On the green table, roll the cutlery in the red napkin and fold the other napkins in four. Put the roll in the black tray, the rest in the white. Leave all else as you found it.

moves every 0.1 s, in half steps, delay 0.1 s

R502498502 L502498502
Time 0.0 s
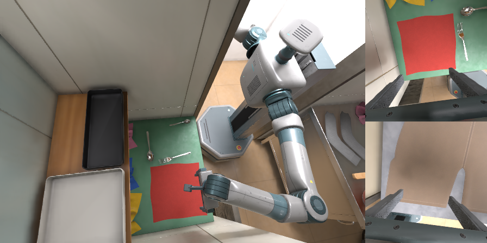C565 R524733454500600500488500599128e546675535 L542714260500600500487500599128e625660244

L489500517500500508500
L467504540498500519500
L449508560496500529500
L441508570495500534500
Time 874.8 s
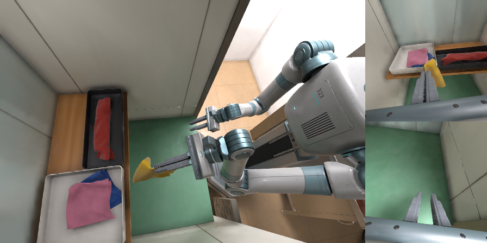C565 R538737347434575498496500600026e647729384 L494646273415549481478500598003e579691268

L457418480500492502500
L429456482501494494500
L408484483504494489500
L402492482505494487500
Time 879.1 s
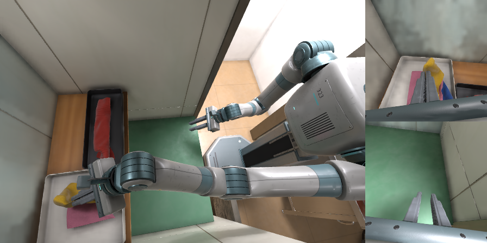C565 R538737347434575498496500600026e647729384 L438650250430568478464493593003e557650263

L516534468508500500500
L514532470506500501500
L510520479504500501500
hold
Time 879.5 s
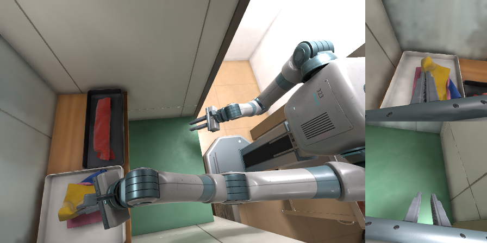C565 R538737347434575498496500600026e647729384 L441656245430569481464489593003e559656260

L504498499
hold
hold
hold
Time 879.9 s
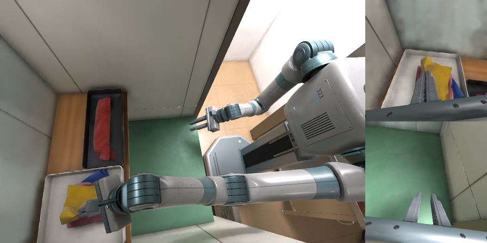C565 R538737347434575498496500600026e647729384 L441658243430569482464488593003e560658259

L506506491502498502500
L510516479502494502500
L514524470502492502500
L514524470502492502500
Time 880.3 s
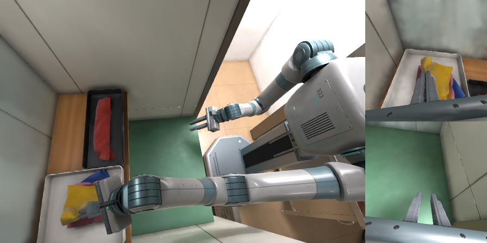C565 R538737347434575498496500600026e647729384 L442659242430569482463487592003e560659258

L514522470504492501500
L513520473504492501500
L512520477502494502500
L510520479502494502500
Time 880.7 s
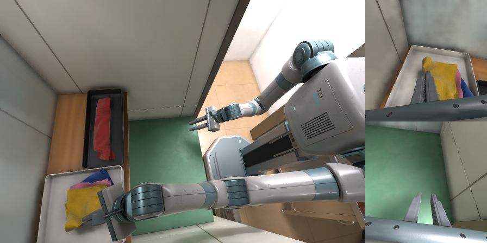C565 R538737347434575498496500600026e647729384 L444663236430569480459485590003e562663256

L510518481500494502500
L509516484502494502500
L509516486502494502500
L508514488
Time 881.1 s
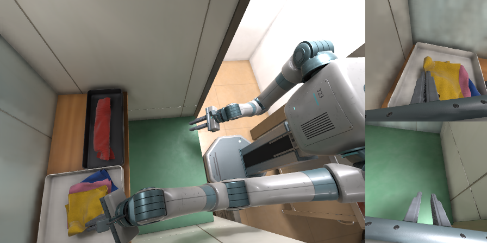C565 R538737347434575498496500600026e647729384 L445667233430568478456483588003e564667255

L507510492500496500500
hold
hold
hold
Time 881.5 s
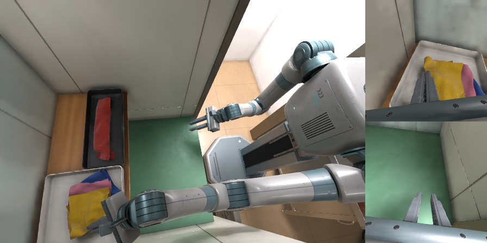C565 R538737347434575498496500600026e647729384 L446670231431568477454483587003e564668255

hold
L505500495500496500500
L506502491500492500500
L505504487500490500500
L505504487498490500500
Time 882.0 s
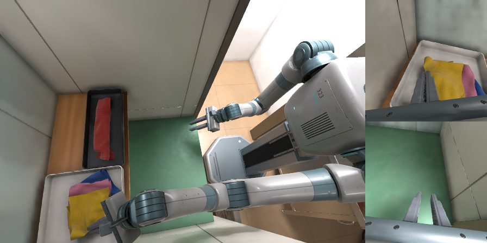C565 R538737347434575498496500600026e647729384 L446670230431568475452483586003e565668255

L507504486498488498500
L507504486498488498500
L507504486498488500500
L507504486498490500500
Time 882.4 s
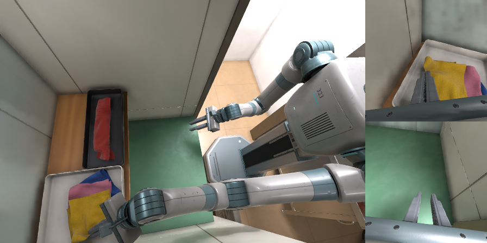C565 R538737347434575498496500600026e647729384 L447671228434568470446484582003e564668256

L506502491500492500500
hold
hold
hold
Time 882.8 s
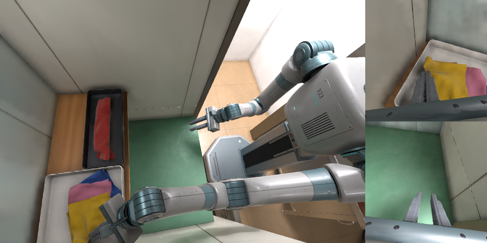C565 R538737347434575498496500600026e647729384 L447672226435568466442484580003e564668256

L504496499500500500510
L505494497500500500517
L505494495
L505494495
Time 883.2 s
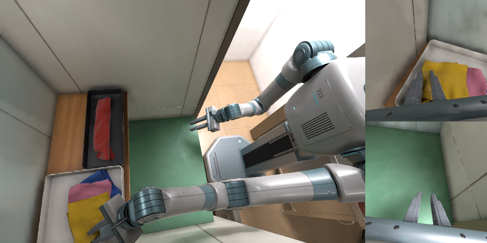C565 R538737347434575498496500600026e647729384 L447672225435568466442484580020e564668256

L505494495
hold
hold
hold
